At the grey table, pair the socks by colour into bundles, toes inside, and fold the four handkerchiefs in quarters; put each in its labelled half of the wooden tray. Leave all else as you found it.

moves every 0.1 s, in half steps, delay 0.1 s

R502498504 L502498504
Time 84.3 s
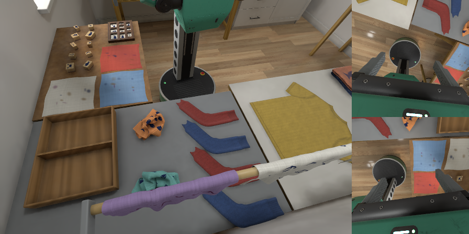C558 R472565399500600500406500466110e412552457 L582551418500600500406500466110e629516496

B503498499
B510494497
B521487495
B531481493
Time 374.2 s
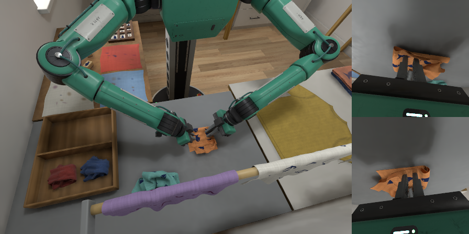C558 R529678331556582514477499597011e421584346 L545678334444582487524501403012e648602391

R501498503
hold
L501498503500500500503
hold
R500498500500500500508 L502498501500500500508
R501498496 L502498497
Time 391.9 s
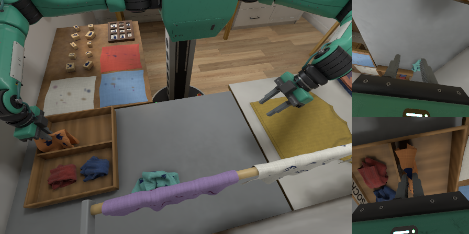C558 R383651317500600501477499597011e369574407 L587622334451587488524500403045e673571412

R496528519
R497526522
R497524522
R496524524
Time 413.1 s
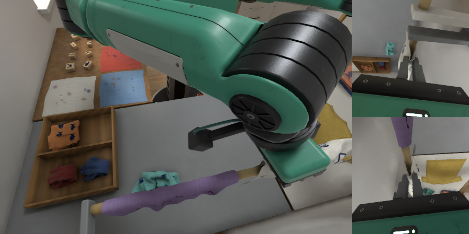C558 R549572271545589495477517596009e459541340 L596572281462589475523484404009e639548382

R498462506e520482506 L498464506
R498462506 L498462506
R498460506 L497462508
R497460508 L497460508
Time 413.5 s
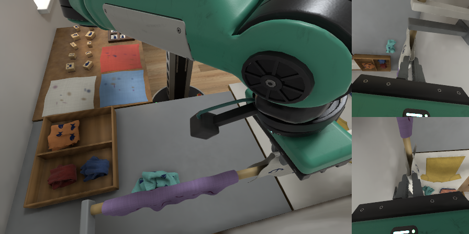C558 R549564272545589495477517596009e461537342 L596564281462589475523484404009e636544382

R497458508 L499456509
R496454512 L496454512
R497454515 L495454514
R495456518 L495458518
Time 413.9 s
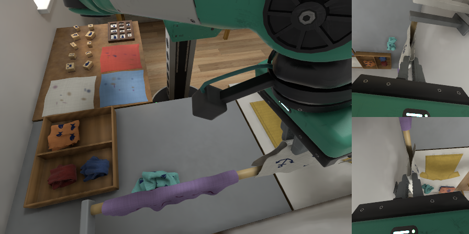C558 R548555273545589495477517596009e463533343 L595555283462589475524484404009e634540382

R492462522 L492464522
R489470534 L490468532
R487474544 L487470544
R481478552 L483476554
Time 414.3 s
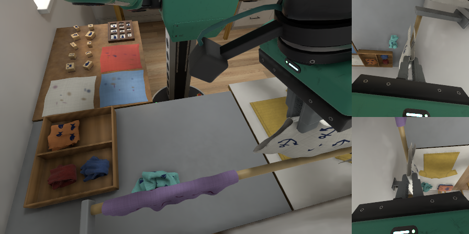C558 R546547279544589495477517596009e460529345 L594547288462589475523483404009e635536384

R479484559 L479484559
R477500562 L477498562e537498528
R474516562e440500512 L473512564
R471530567503500499500 L468530568
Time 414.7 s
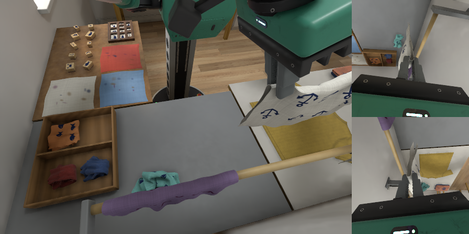C558 R541546291544589494477517596009e447527348 L589546301463589475524483404009e644534391

R467542572504500501500 L466542574502500501500
R465554573504500501500 L466552574504500501500
R466558571504500501500 L466556574
R470560569504500501500 L468558571504500501500
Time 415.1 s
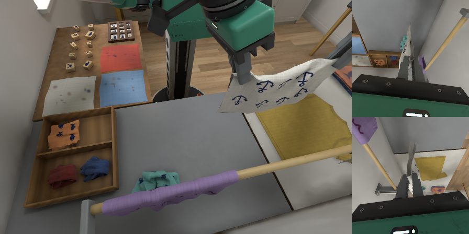C558 R534556307544590496477516596009e431529351 L581556316462590476524485404009e654538398

R472560566504498501500e450522516 L471558567
R473564564504498501500 L473564564503502502500
R476568563504500501500 L474570562506502502500e523522516
R475576561506500502500 L475574561506500502500e521522515
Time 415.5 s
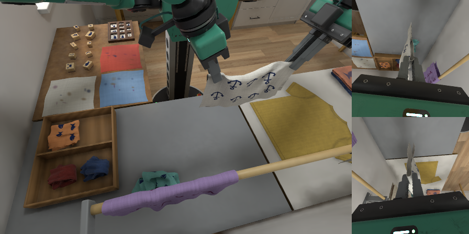C558 R527571321544590499477513596009e418534355 L574570331462590479524487404009e660543403

R475580561 L475578561504500501500
R478584557504500501500 L476582559504500501500
R479584556504500501500 L478584557504500501500
R480586554506500502500e474530509 L480586557504500501500
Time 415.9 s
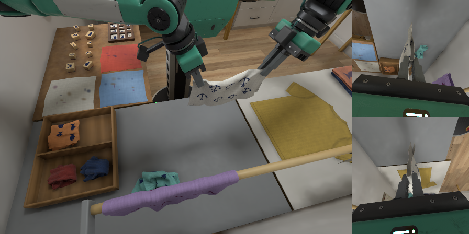C558 R522589333543590501477509597009e409542358 L568589343461590482524491403009e665549406

R481586552e477528509 L480586554503500502500
R483582549504500501500e482532505 L483582549503500502500
R485580546504500501500e487532501 L487578544504502501500
R487576540503500502500e492532497 L489576541504502501500
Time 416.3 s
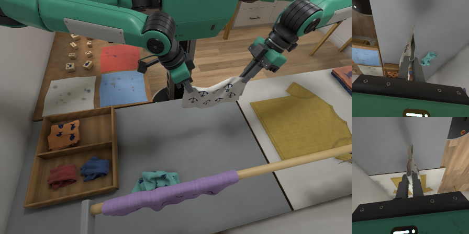C558 R517608344543590505477506597009e403549360 L564608354460590485524494403009e667557406

R489572536503500502500e495526497 L488574538504500501500
R489572536504500501500 L489572536
R491570535504500501500 L491570535502500501500
R490568532 L492568533504500501500e501532496
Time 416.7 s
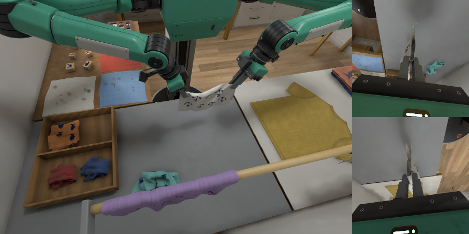C558 R515625352542591507477503597009e401555360 L561625362459591487524497403009e668564406

R492568529502500501500 L492568529504500501500e496530492
R494568527503500502500 L492568526
R494562523 L494562523502500501500
R497536515 L498536513
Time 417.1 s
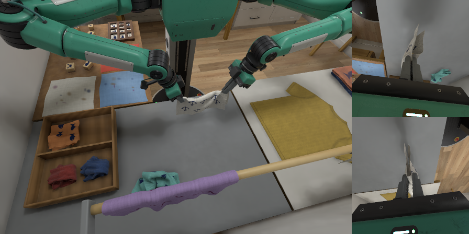C558 R513641358541591510477500597009e401562359 L559640368459591490524500403002e667572404

R500510507501500498500
L501498503
L501498503
R500498500
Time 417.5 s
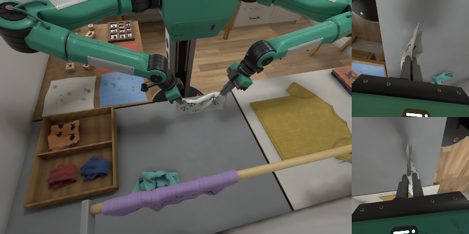C558 R513644359541591510477500597009e401565358 L559643369459590490524500403002e667575404

hold
hold
L502498501
hold
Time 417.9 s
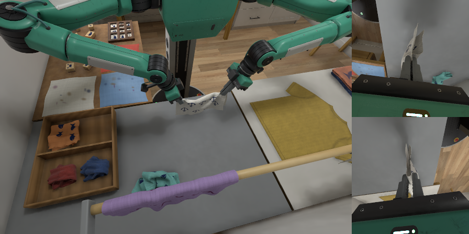C558 R513644358541591510477500597009e401565358 L559643369459591490524500403002e667575404

hold
hold
hold
hold
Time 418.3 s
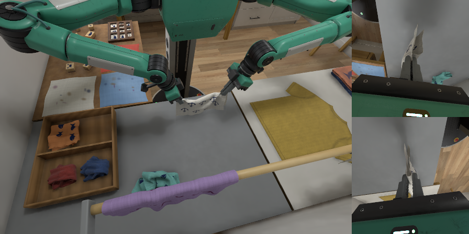C558 R513644358541591510477500597009e401565358 L559643369459591490524500403002e667575405

hold
hold
R500516500 L500518500
R501532498e512508489 L501534498
R502536497 L502538497
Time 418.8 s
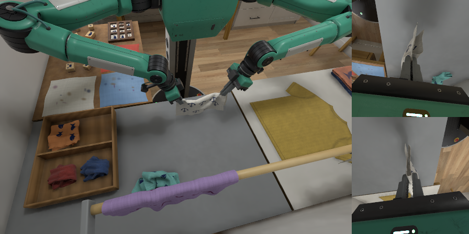C558 R513644358541591510477500597009e401566358 L559644369459590490524500403002e667576404

R502534494 L502534494502500501500
R502532489502500501500 L502530489
R502528482503500502500 L504528483504500501500
R504526476506500502500 L506526477507500500500
